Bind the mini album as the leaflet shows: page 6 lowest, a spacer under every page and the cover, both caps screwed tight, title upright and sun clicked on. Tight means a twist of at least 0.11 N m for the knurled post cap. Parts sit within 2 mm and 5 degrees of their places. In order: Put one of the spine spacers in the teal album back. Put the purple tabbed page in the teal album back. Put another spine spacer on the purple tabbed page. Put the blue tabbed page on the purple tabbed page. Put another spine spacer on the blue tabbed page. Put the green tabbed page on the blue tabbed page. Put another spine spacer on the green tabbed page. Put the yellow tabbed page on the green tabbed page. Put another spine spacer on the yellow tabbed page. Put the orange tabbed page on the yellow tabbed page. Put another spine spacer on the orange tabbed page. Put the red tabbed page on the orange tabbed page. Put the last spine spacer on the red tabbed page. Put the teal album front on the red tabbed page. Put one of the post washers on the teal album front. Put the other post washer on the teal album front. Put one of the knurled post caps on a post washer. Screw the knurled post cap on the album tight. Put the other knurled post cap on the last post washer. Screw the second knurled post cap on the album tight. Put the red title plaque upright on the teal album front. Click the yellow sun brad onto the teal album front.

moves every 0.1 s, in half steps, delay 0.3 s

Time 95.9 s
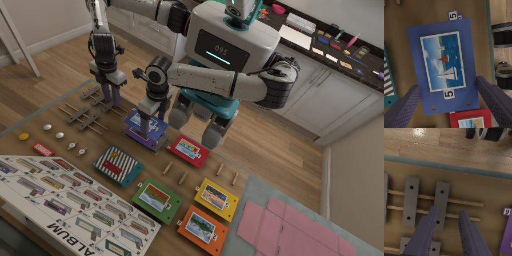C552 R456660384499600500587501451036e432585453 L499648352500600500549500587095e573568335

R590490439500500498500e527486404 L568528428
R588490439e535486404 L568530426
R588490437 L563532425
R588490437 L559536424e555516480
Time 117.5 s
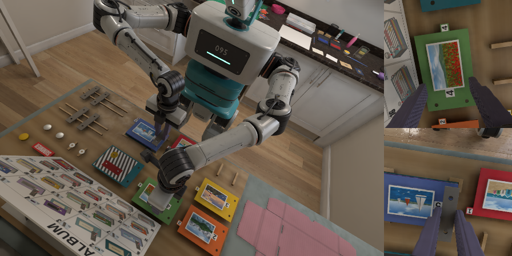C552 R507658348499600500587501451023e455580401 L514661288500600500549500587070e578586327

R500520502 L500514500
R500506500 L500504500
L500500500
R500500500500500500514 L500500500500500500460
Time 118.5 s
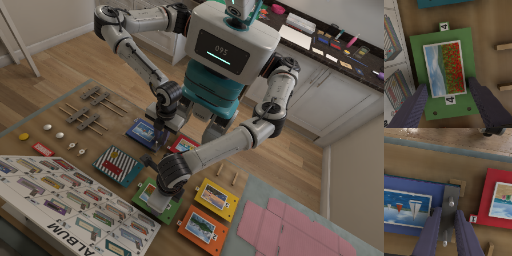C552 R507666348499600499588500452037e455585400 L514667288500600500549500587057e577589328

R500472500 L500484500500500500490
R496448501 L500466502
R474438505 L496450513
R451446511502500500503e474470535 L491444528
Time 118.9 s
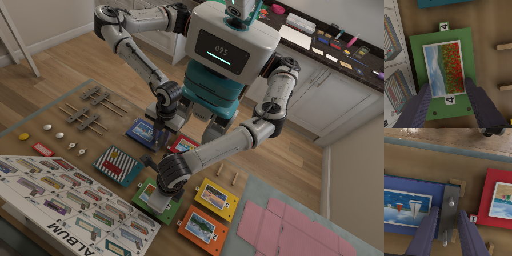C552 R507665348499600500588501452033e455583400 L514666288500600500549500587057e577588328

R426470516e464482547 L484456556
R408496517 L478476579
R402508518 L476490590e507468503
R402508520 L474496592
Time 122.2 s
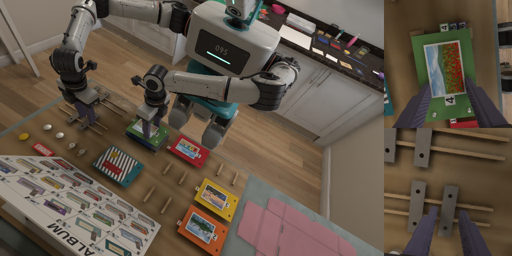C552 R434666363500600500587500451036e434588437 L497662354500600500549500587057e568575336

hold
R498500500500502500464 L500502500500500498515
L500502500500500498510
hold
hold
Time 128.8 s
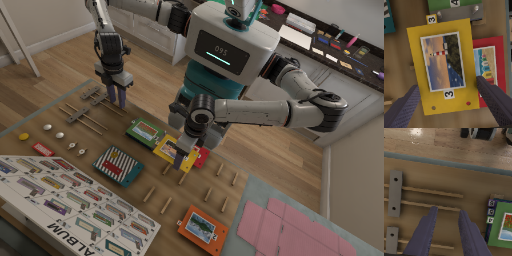C552 R454656384500600500587500451036e433585458 L524654330501600500549500587095e594569324

R458526528 L421498567e420500541
R480518512 L438504552
L458510534
L479508516
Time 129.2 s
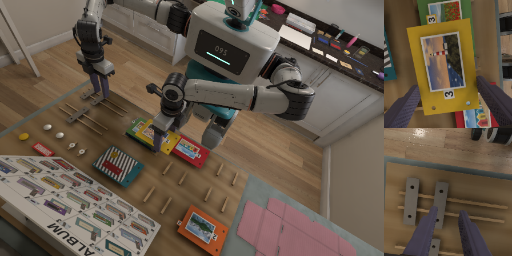C552 R439659395500600500587500451036e434588469 L508654344501600500549499587095e580570329

L495504505
hold
R500500500 L500500500
hold
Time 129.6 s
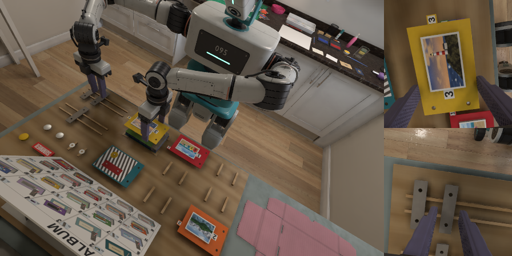C552 R437661396500600500587501451036e434588471 L499655352500600500549500587095e570571335

hold
hold
hold
hold
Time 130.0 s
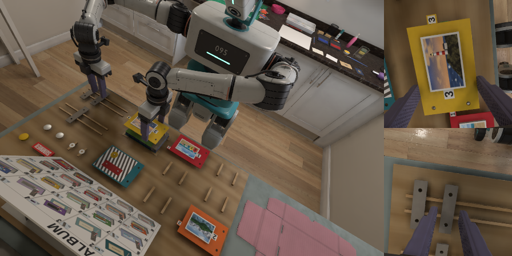C552 R437661396499600500587501451036e434588471 L499655353500600500549500587095e570571335

L506500497
L509502494498500500500
L508508497
R500502500 L504516499
R500516500 L500526500
R500530500 L500534500
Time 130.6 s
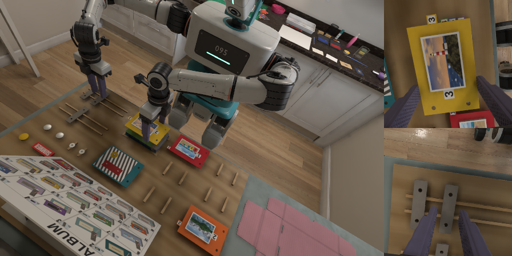C552 R437661396499600500587501451036e434588471 L500656352500600499549501587095e571571335

R500532500500500498500 L500534500
R500526500 L500526500
R500516500 L500514500
hold
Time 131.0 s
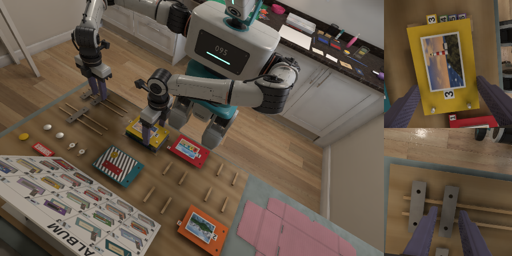C552 R437666396500600500587500451036e434589470 L500662352500600499549501587095e570574334

hold
R500500500500500500464 L500500500500500500514
L500500500500500500510
hold
hold
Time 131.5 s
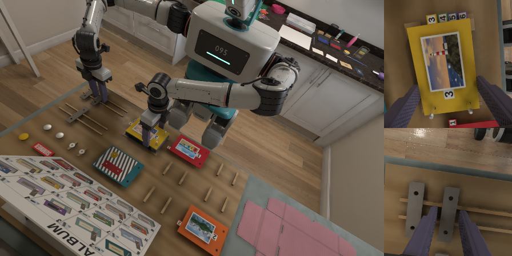C552 R437668396500600500587500451036e434590470 L500664352500600499549501587095e570575334

hold
hold
R500498500 L500496500
R500486500 L500476500
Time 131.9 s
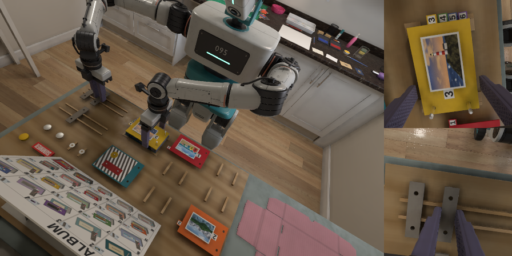C552 R437668396500600500587500451023e434590470 L500664352500600499549501587105e570575334

R502472498 L503454495
R513458492 L516444475
R531452482 L530450454500500500503
R554466464e494480458 L544472431
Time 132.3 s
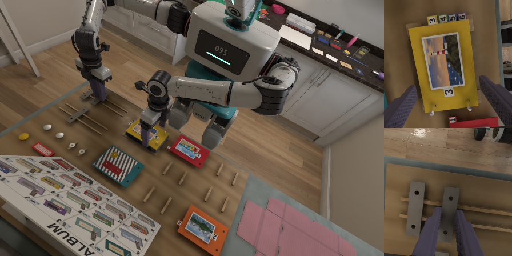C552 R437666396500600500587500451023e434590470 L500661352500600499549501587105e570574334

R574482450e494474434 L554494417
R583492444 L559506410
R586494446 L561508410
R586494446 L559508412e557504477
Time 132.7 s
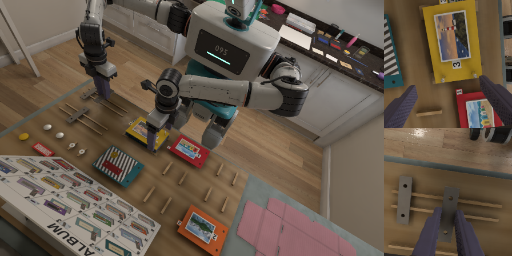C552 R447658389500600500587500451023e433585462 L509652338499600499549501587108e582570328

R586492446 L559508412
R585492444 L559506410
R585494444 L559508410
R586494446 L559506412500500498500
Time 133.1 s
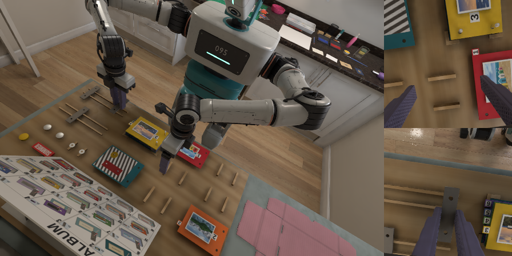C552 R464656378500600501587501451023e433583448 L520654321499600499549501587108e592571324

R584492446498500500500 L559506412
R584492446e545482412 L557506410500500500500
R583494444 L559508412
R581492444 L559506412
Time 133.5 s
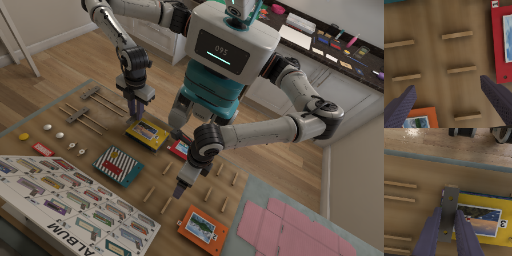C552 R482655366500600501587501451023e437581428 L533655301500600500549500587108e603574321

R578494451 L557506410
R560502462 L557508412
R540508474 L554510419
R520508486 L538518440
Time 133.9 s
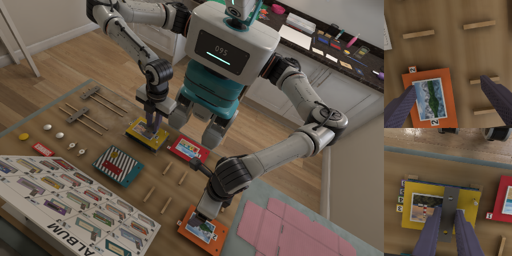C552 R500653354499600501587501451023e448578410 L545657281500600500549500587108e609578319

L522524463500500498500
L509518482
hold
L500500500498500500500
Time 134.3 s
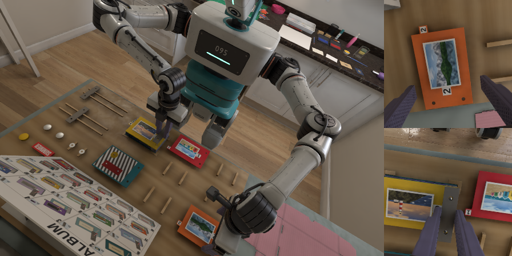C552 R508655349500600500587500451023e455579401 L556661266500600501549499587108e608584318

hold
hold
R497500496
R497502492502498500500
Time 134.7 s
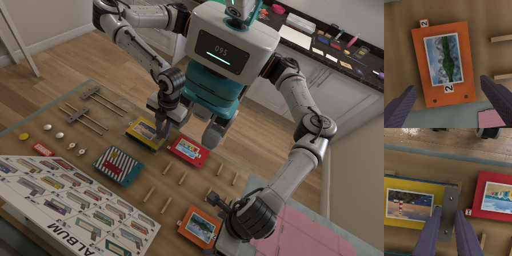C552 R508655349500600500587500451023e454579401 L556662265500600500549500587108e608585318

R497508494
R500514498 L500502500
R500524500 L500514500
R500532500 L500526500e498508500
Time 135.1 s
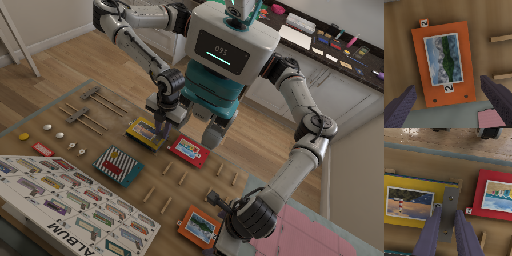C552 R507655348500600501588500452023e455580401 L556662265500600500549500587108e608585318

R500532500 L500530500e494506499
R498526500 L500524500
R500514500 L500514500
hold
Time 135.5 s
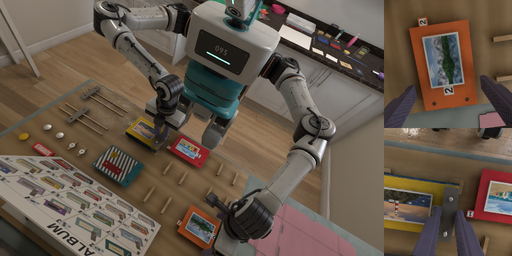C552 R507661348500600501588500452023e455582400 L556665265500600500549500587108e608586318

hold
R500500500500500500515 L500500500500500500460
R500500500500500500510 L500500500500500500460
L500500500500500500460
L500500500500500500460
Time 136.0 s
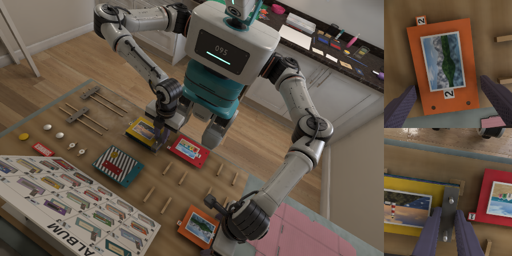C552 R507663348500600501588500452023e455584400 L556668265500600500549500587108e607587318

L500500500500500500490
L500500500500500500490
R500496500 L500496500500500500490
R500482500 L500484500
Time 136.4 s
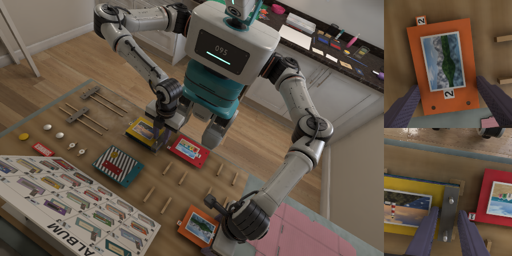C552 R507663348500600501588500452035e455584400 L556668265500600500549500587095e607587318

R496466501e501476504 L498466502
R479454506 L489446516
R457450512500500500503 L478438535
R428470517 L460456560
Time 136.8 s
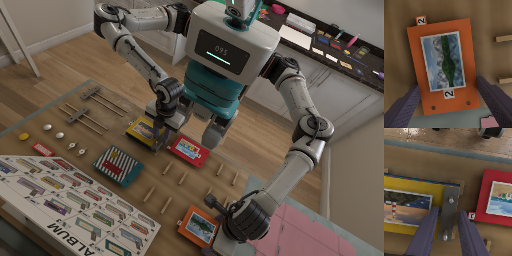C552 R507660348500600501588500452033e455581401 L556666265500600500549500587095e607585318

R409494523 L446482581
R399508525 L439496590
R399508525e459506564 L440496592
R399508525e465502563 L440498592
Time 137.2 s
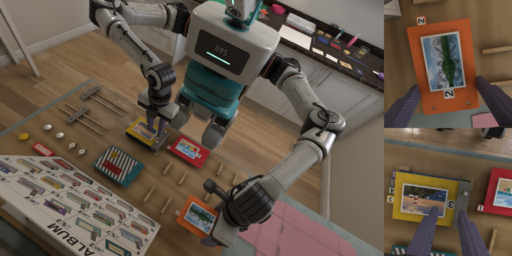C552 R495653351500600500588500452033e447579411 L550655275500600500549500587095e610578319

R401506524 L439498590
R399506525 L439498590
R399506525 L439498590e459486510
R399506525 L439498590e454484513
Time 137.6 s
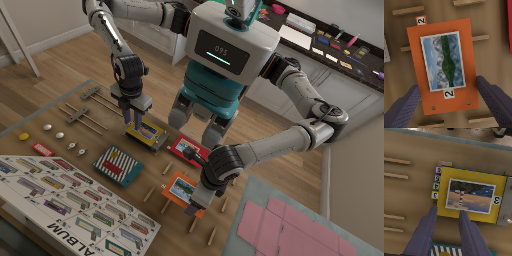C552 R473654357500600500588500452036e439581425 L537655295500600500549500587095e605575320

R399508525 L439496590e450486515
R399508525 L437496591
R401506524 L440498592
R401508524498502502500 L439498590
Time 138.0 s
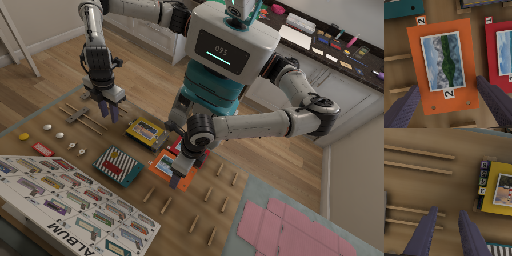C552 R454655362500600500588500452036e436582434 L525654312500600500549500587095e598572322

R407510523e496500521 L439498590
R432518517e498500511 L439498590
R459522510e498506502 L444500583
R482518503e498510502 L457504565
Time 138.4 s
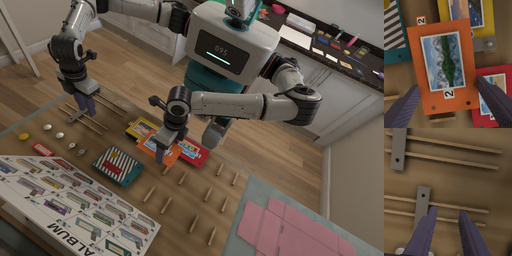C552 R432657367500600500587500451036e433585442 L512654332500600500549500587095e585571327

L471510544
L486508523
L495504507
hold
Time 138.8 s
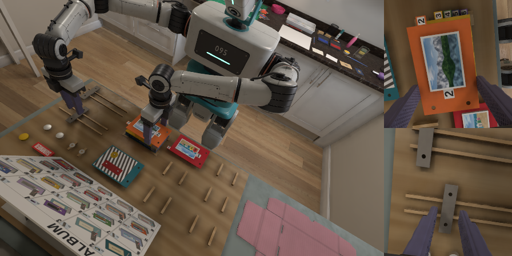C552 R422661370500600500587500451036e433586444 L501654350501600500549500587095e572571334

hold
L504502497
L507504495
L507508495
